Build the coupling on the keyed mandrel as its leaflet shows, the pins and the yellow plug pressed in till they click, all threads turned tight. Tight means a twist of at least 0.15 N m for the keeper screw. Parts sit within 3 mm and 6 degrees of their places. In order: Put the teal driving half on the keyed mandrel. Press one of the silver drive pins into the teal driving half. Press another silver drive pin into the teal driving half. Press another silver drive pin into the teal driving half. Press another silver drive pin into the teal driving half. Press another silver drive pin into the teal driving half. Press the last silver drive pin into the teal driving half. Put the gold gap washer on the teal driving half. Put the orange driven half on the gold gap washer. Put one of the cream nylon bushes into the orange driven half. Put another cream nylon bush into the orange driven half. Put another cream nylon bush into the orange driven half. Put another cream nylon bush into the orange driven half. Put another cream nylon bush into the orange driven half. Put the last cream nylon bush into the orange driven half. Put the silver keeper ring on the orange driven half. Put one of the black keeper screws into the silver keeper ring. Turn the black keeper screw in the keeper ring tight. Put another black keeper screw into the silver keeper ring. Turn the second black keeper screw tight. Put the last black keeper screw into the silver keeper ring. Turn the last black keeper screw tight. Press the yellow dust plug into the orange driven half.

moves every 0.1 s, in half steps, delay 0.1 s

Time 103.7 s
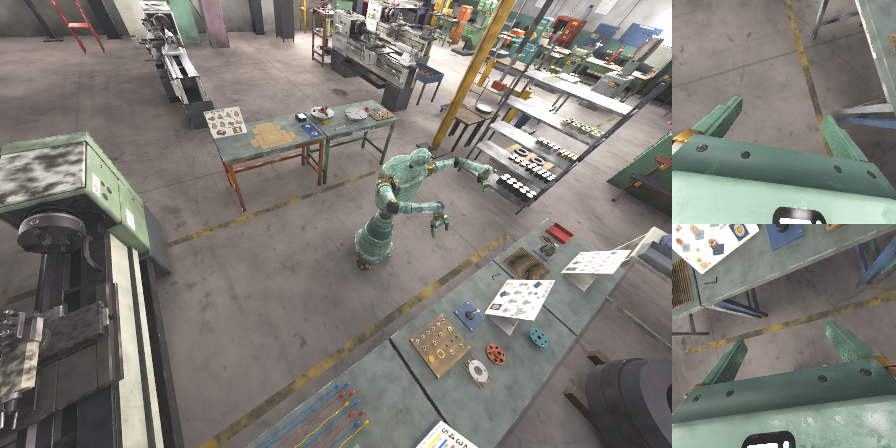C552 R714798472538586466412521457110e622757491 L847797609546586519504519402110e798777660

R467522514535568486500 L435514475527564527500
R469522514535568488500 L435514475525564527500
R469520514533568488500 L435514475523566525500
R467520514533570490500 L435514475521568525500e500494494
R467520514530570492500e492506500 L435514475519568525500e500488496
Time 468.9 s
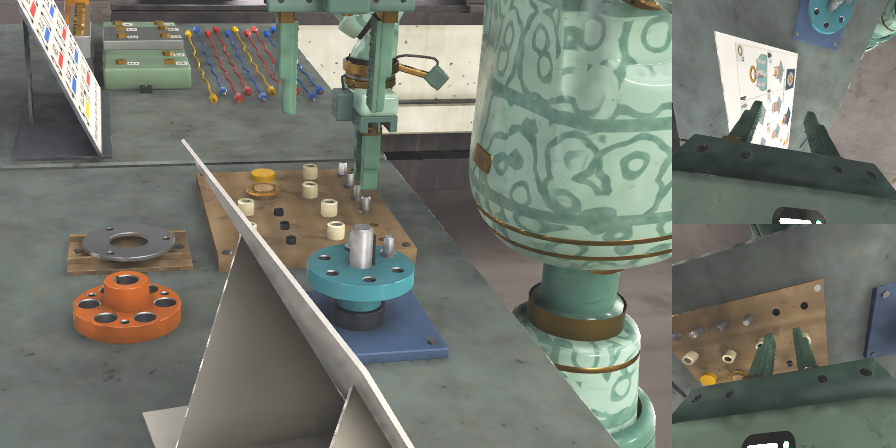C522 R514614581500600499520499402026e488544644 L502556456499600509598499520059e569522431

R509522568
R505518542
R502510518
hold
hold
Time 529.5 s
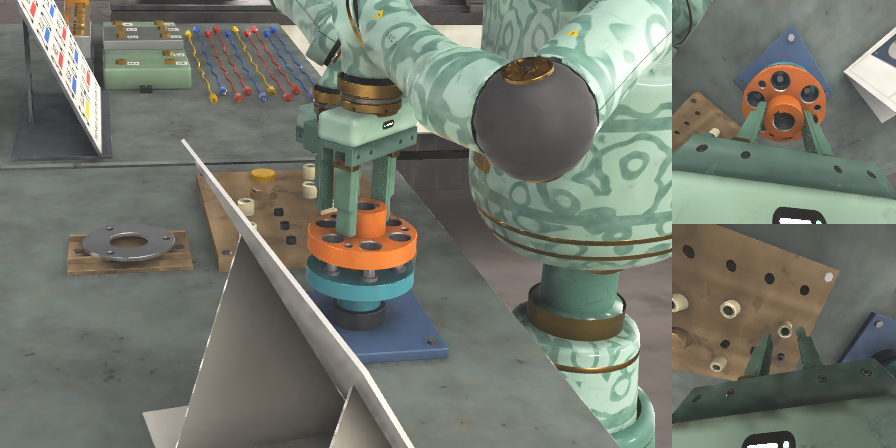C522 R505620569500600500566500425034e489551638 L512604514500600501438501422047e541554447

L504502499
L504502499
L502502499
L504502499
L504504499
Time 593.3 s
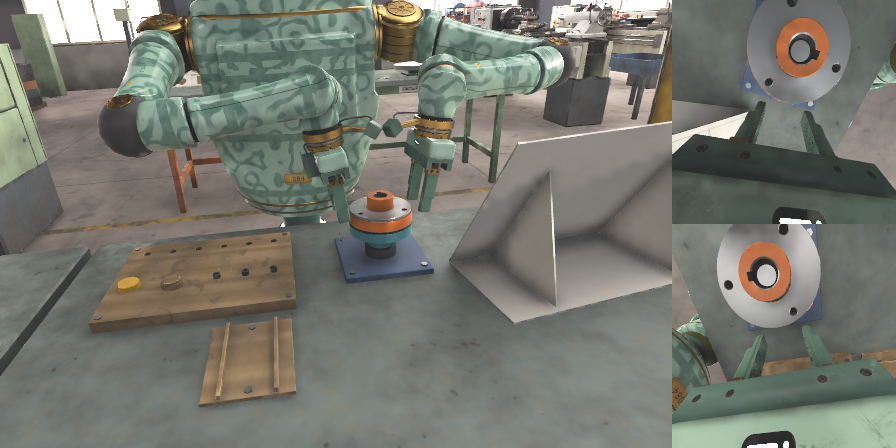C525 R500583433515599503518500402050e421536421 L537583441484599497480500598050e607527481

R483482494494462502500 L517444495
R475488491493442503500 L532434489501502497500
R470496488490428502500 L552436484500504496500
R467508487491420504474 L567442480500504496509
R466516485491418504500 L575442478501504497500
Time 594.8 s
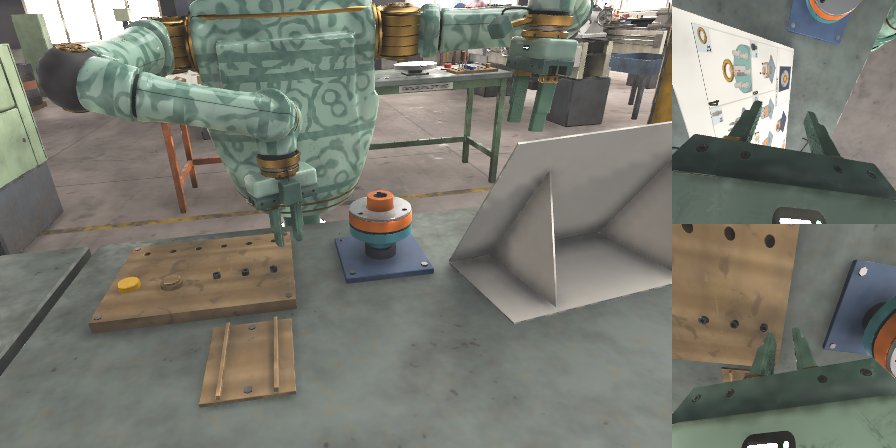C525 R476591423501600502584498554024e407516418 L578546429491600499487500599059e613511492

R470522488500426504500
R477520490501444502500
R484514493501464502500
R490508497
R498502501500496500500
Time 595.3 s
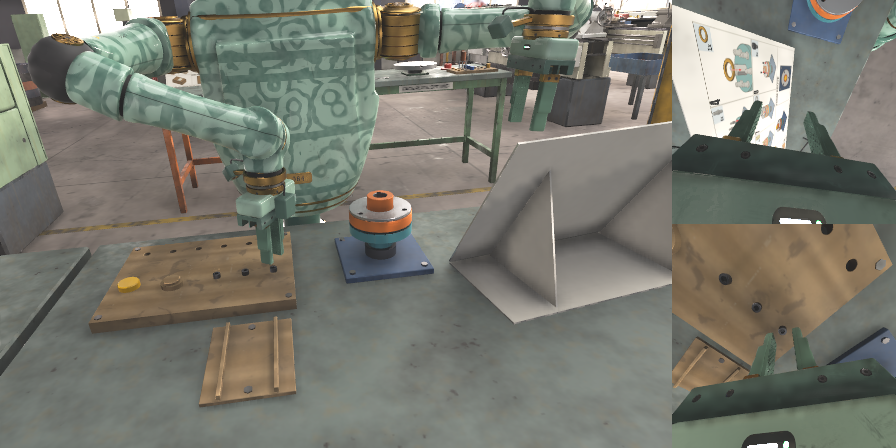C525 R469597420497600501540500591024e405513418 L578546429491600499487500599059e613511492

hold
hold
R500512500497500497500
R502522499496500495500
R501522497498500494500
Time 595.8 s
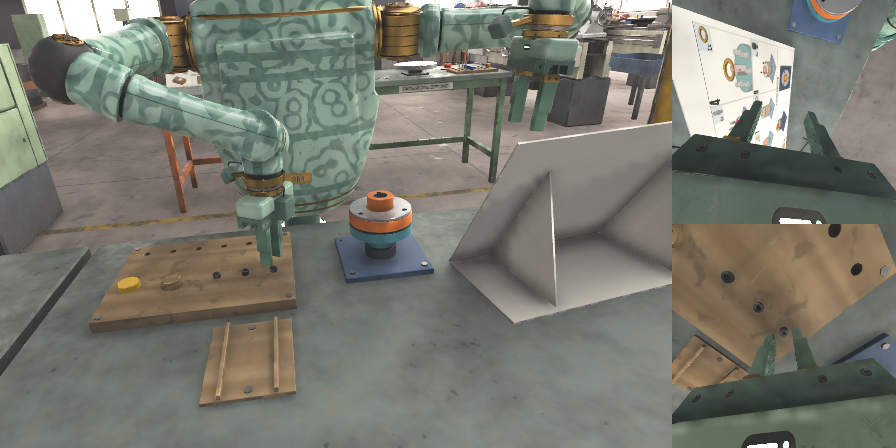C525 R469598420497600500538501592024e405514418 L578546429491600499487500599059e613511492

R499516498
R500508500
R501502502500500500476
hold
hold
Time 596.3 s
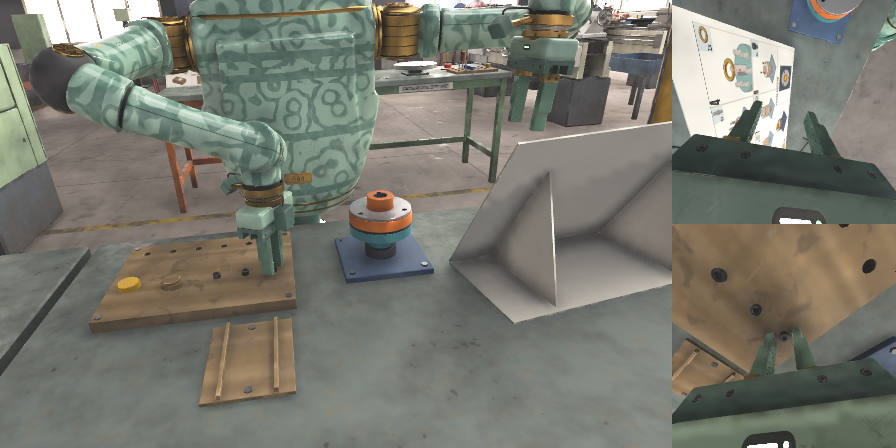C525 R469602420500600500538500592011e404517418 L578546429491600499487500599059e613511492

hold
R498498501
R498488501
R501478502
R503468503500496500500
R509462505500486500500
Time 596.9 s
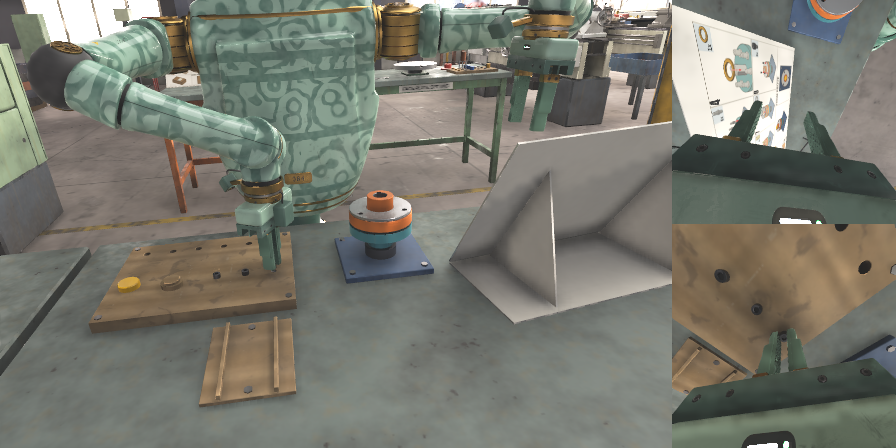C525 R469600420500600500538500592011e403515418 L578546429491600499487500599059e613511492

R524460512500464500500
R539460523501442502500
R553456530501424502500
R561452534503412501500
R563450535502406499500
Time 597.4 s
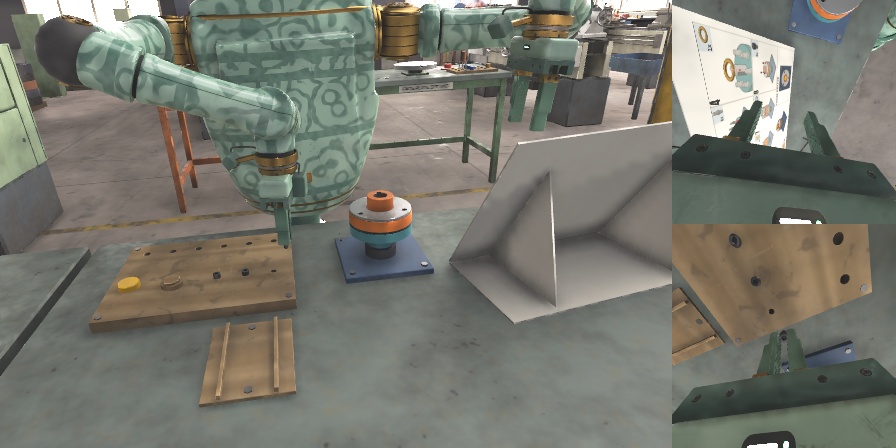C525 R479588425499600500490500599011e415504417 L578546429491600499487500599059e613511492

R564450537502404499500
R562452538503402501500
R562452538503402501500
R564456537502404499500
R564462537502404499500
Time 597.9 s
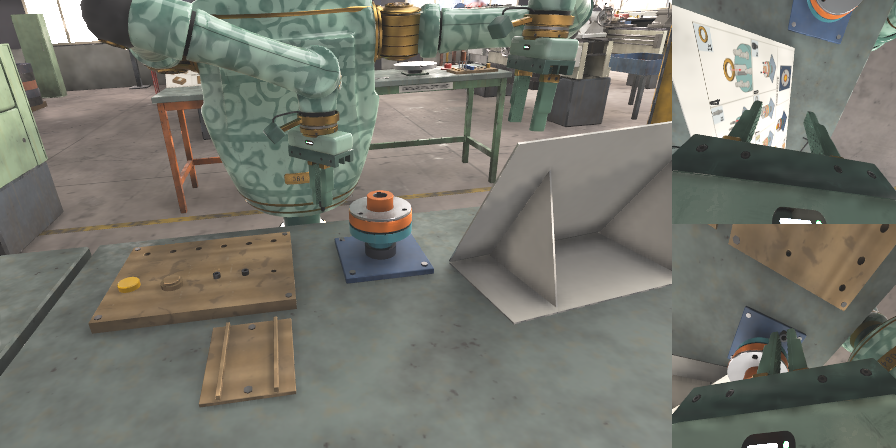C525 R494576434498600500421498561011e430495420 L578546429491600499487500599059e613511492

R563472535502404499500
R563482535502404499500
R561494534502408499500
R556504533502414499500
R543518526502434499500
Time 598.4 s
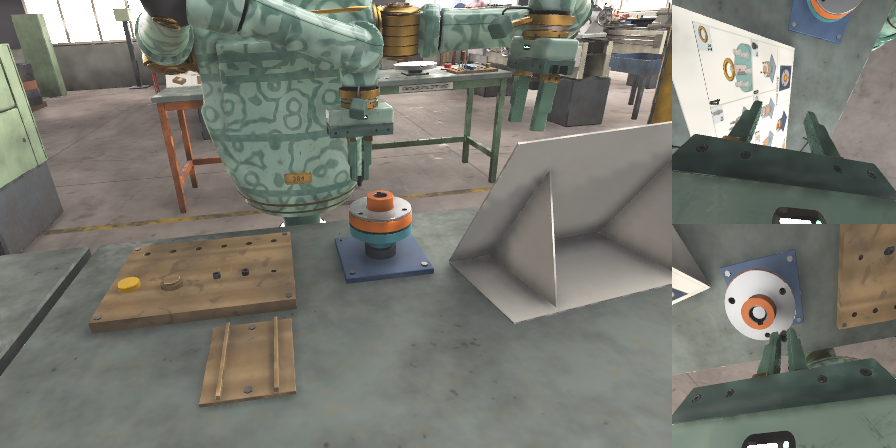C525 R513570444498600501405498469011e450491428 L578546429491600499487500599059e613511492

R526528517500456500500
R511532506500478500500 L498500501
R503526503
R500514500
R498504501
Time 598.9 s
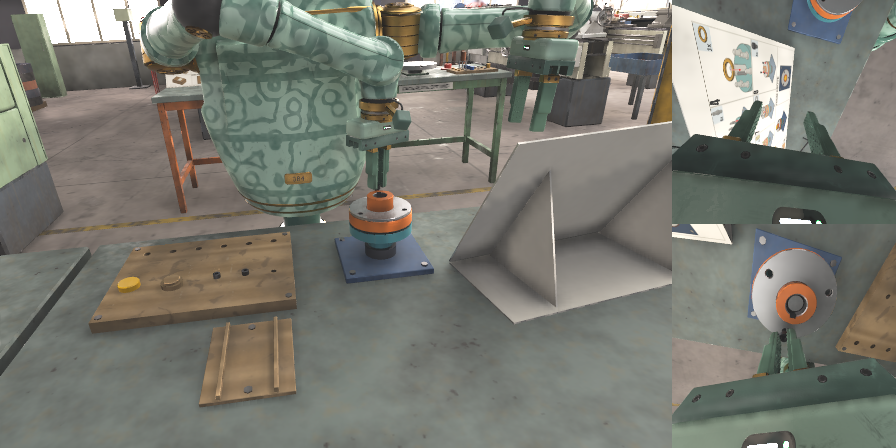C525 R518576447497600501417498444011e455495430 L578546429491600499487500599059e613511492

hold
hold
hold
R496502501499500496500
R494506502500500494500
R496510501
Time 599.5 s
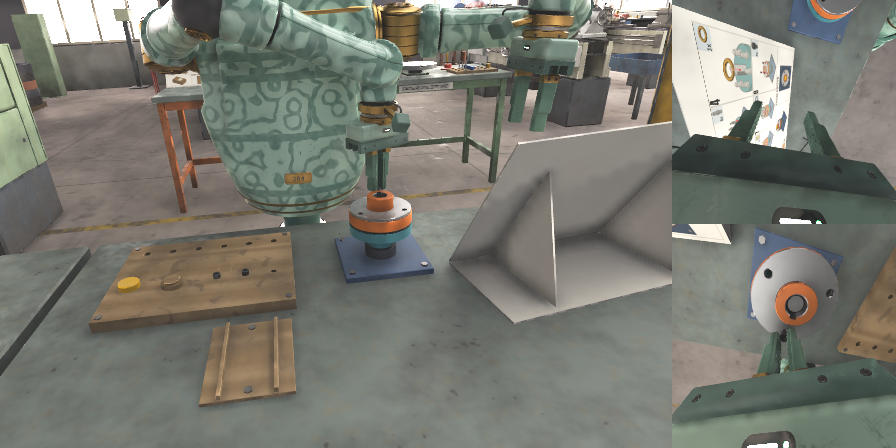C525 R518577447498600500417498444011e455495429 L578546429491600499487500599059e613511492

R498510501
R501510502
R501508502
hold
hold
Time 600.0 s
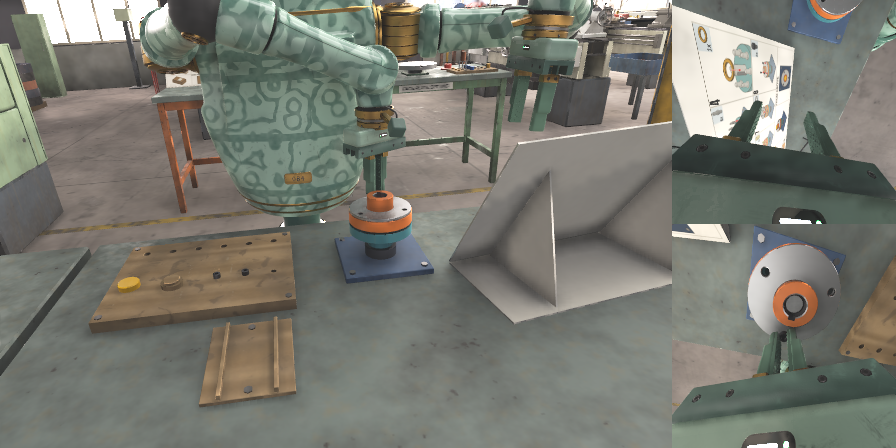C525 R517579447500600500417500444011e454496429 L578546429491600499487500599059e613511492

R500506500500544500500
R500506500500588500500e498520494
R500506500500604500500
R500506500500606500500
R500506500500608500500
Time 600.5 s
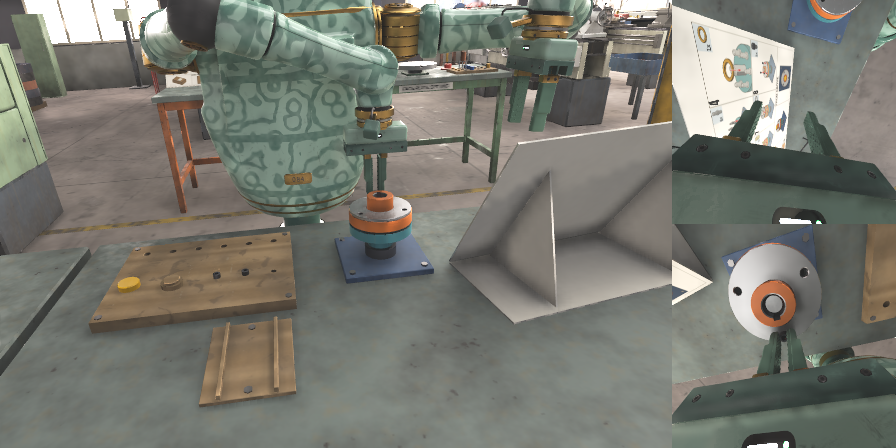C525 R517579447500600500400500501011e453498428 L578546429491600499487500599059e613511492

R500506500500608500500
R500506500500608500500
R500506500500608500500
R500506500500608500500e496524495
R500506500500608500500
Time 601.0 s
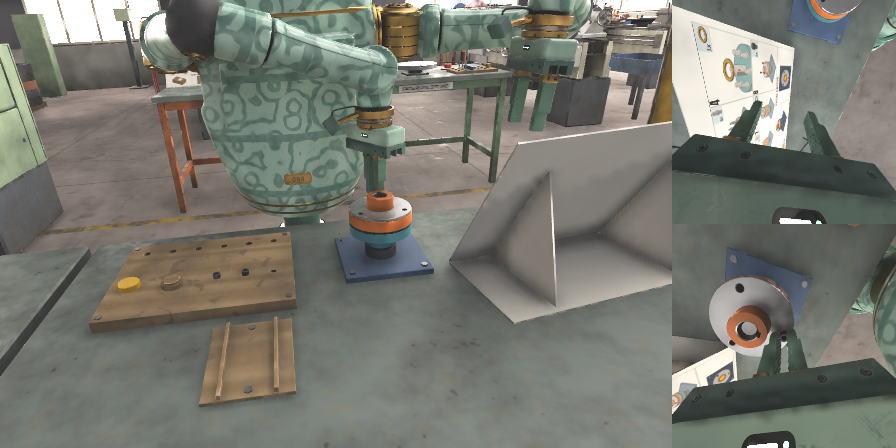C525 R517579447500600500447500585011e453501427 L578546429491600499487500599059e613511492

R500506500500608500500
R500506500500606500500
R500506500500606500500
R500506500500608500500
R500506500500608500500e497530497
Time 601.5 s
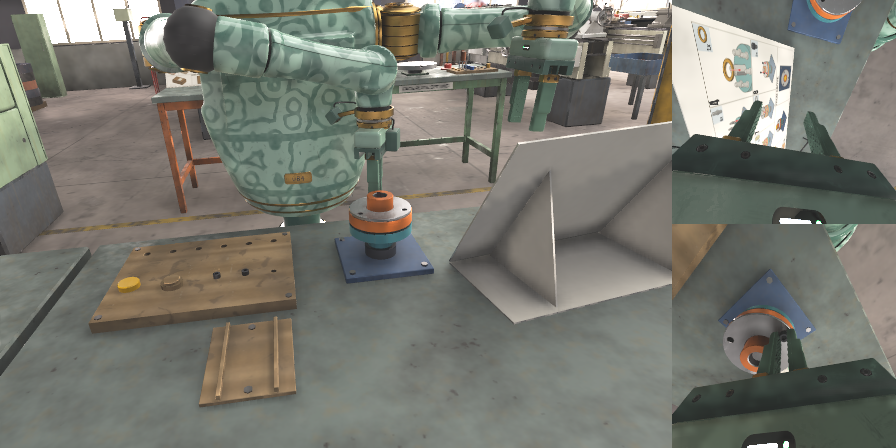C525 R517579447500600500542500591011e451506426 L578546429491600499487500599059e613511492

R500506500500608500500
R500506500500608500500
R500506500500608500500
R500504500500608500500
R502504499500608500500
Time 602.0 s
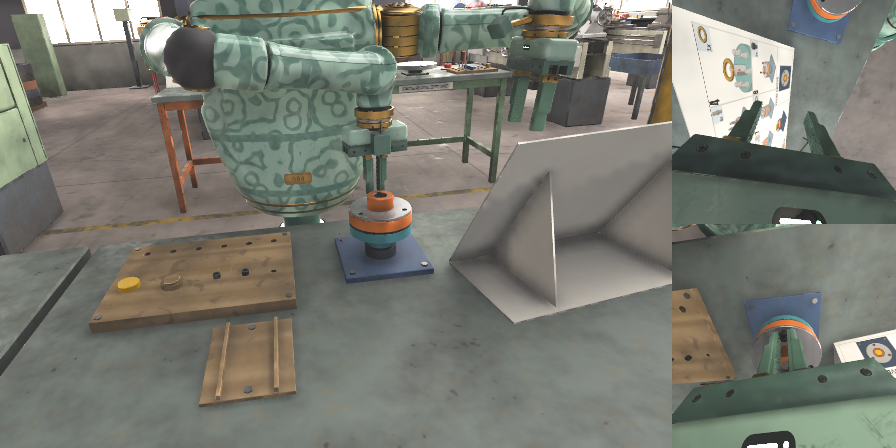C525 R517579447500600500599500514011e450513425 L578546429491600499487500599059e613511492

R502504499500608500500e496538501
R502504499502608499500
R500504500502608499500
R500504500500600500510
R500504500500564500506
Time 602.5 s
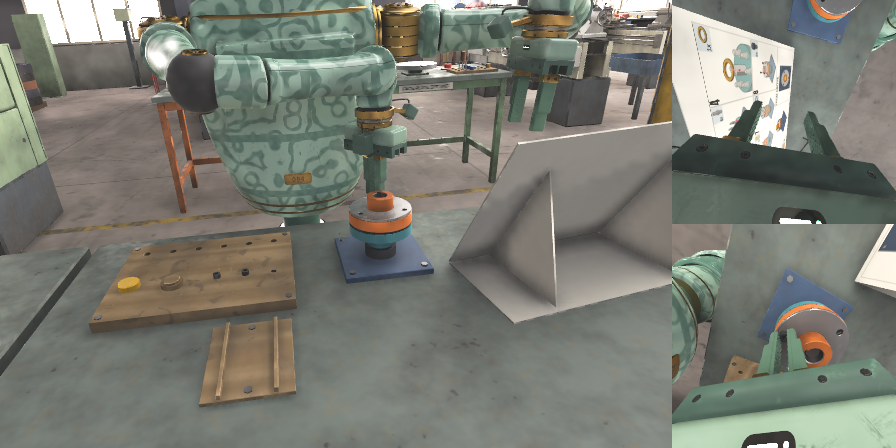C525 R517579447500600500566500425011e449521425 L578546429491600499487500599059e613511492

hold
R500500500500504500500
R500500500500492500500
R501500502500454500500
R498498501500412500500
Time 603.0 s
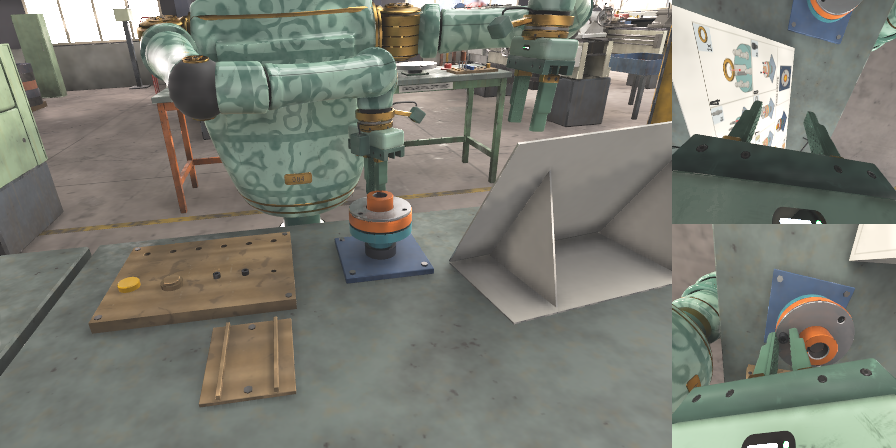C525 R518580447500600500563500422017e449522426 L578546429491600499487500599059e613511492

R498498501500392500500
R498498501500390500500
R501498502500388500500
R501498502500388500500
R498500501500390500500
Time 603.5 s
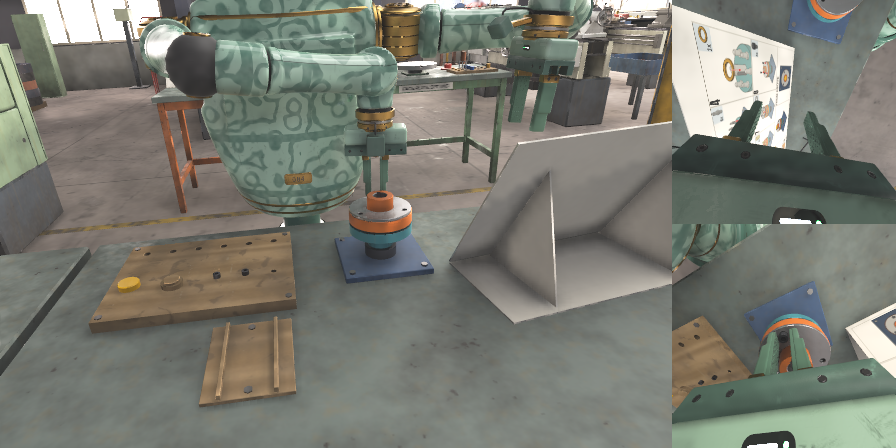C525 R518580447500600500600500503017e450515425 L578546429491600499487500599059e613511492

R498500501500390500500
R500498500500388500500e503482501
R500498500500388500500
R498498501502390499500
R500498500502388499500
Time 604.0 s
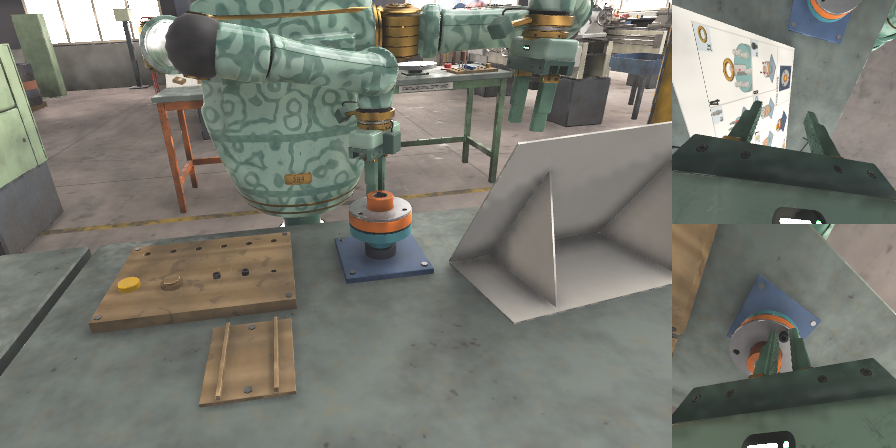C525 R518580447500600500548501588017e451509426 L578546429491600499487500599059e613511492

R500500500500388500500
R501498502500388500500
R499498503500390500500
R498498501500390500500
R498500501500388500500
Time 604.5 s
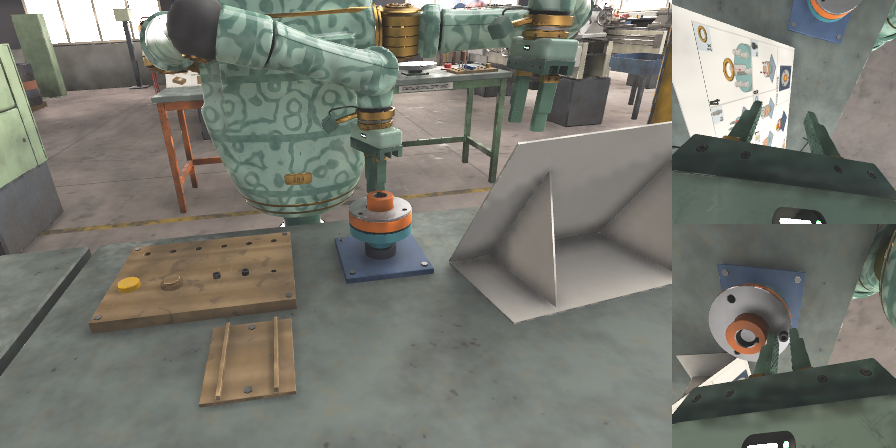C525 R518580447500600500449500586017e453502427 L578546429491600499487500599059e613511492

R500500500500388500500
R500498500500390500500
R500498500500388500500e501494502
R498498501500388500500
R498498501501388502500
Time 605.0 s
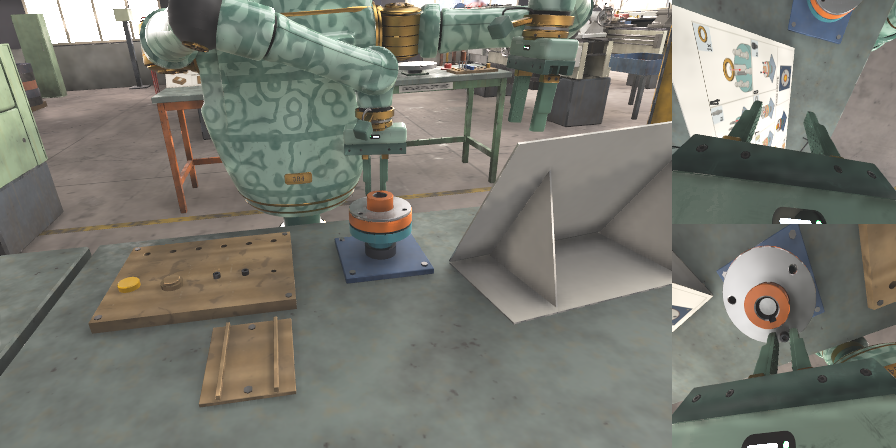C525 R518579447500600499400500498017e454499428 L578546429491600499487500599059e613511492

R498500501501388502500
R501500502500398500500
R501498502500436500500
R500498500500476500500
hold
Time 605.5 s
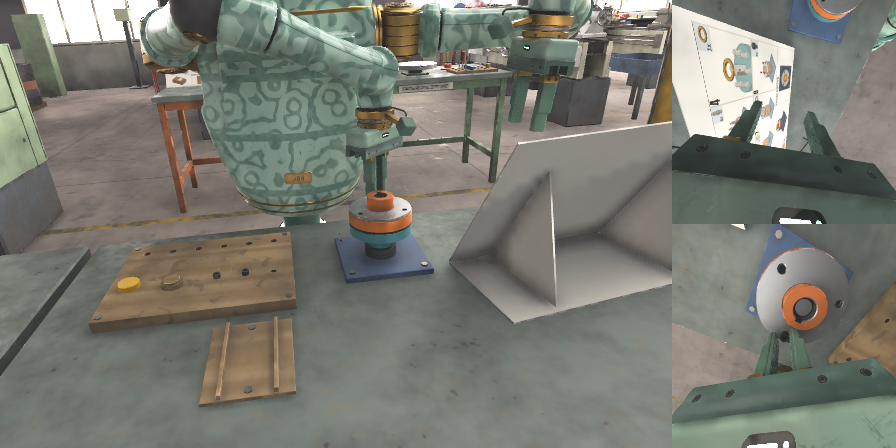C525 R518579447500600500432500426017e454496429 L578546429491600499487500599059e613510492

R498500501500500500483
R498500501
hold
hold
R498500501500508500500
R498500501500548500500
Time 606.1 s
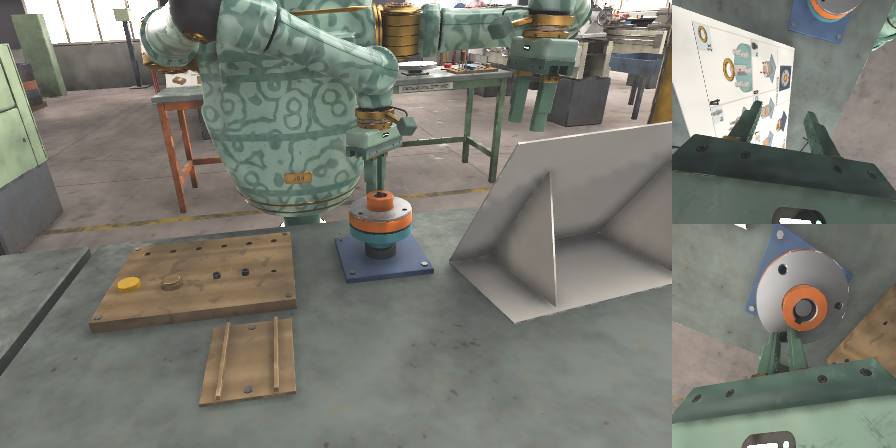C525 R518579447500600500433500426012e454496429 L578546429491600499487500599059e613510492

R498500501500588500500
R498500501500608500500
R500500500500612500500
R501500502500612500500
R501500502500610500500e493516494
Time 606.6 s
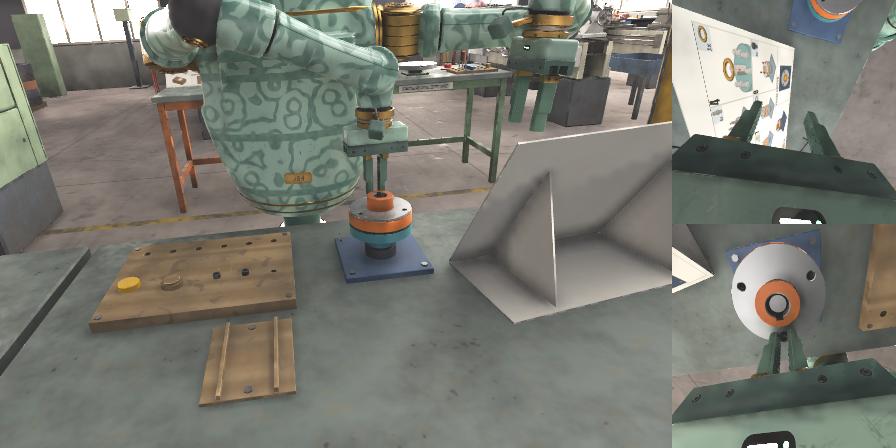C525 R518579447500600500400500493012e454498428 L578546429491600499487500599059e613510492

R500500500499610498500
R500500500499612498500
R500500500500612500500
R500500500500612500500
R500500500499612498500e493522494
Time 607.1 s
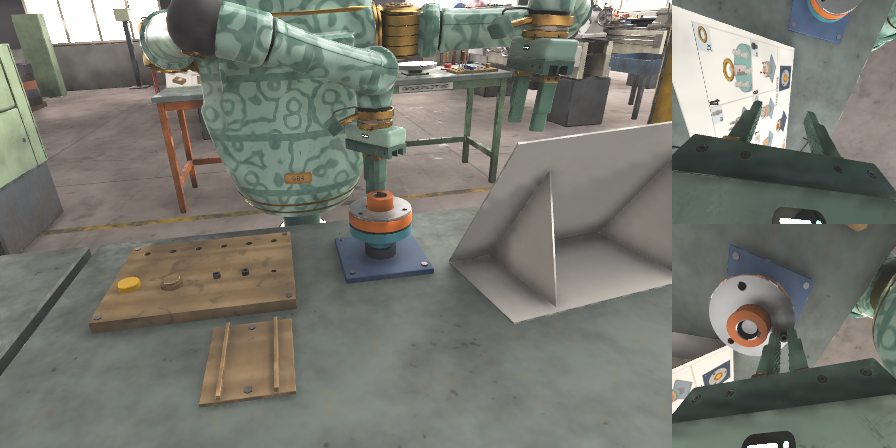C525 R518579447499600500443500582012e453501427 L578546429491600499487500599059e613510492

R500500500499610498500
R500500500500610500500
R500498500500612500500
R500498500500612500500
R500498500500610500500
